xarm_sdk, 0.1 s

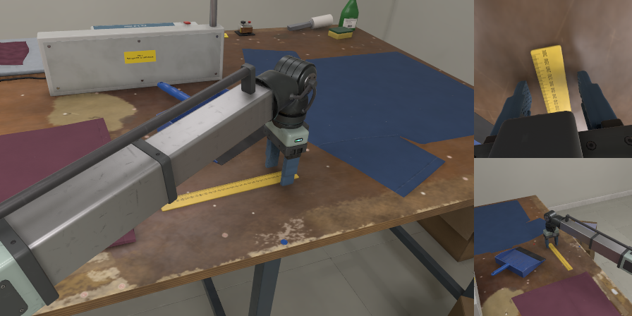R 438 -774 22, 0 0 -100, -100 -6 0, 58. Camera -148 -413 522, 75 -33 -57, -36 -93 6
arm.set_servo_cartesian([438.3, -774.4, 21.7, -179.9, 0.0, -86.7])
arm.set_gripper_position(524)

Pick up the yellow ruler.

arm.set_servo_cartesian([438.4, -774.5, 17.3, -179.9, 0.0, -86.3])
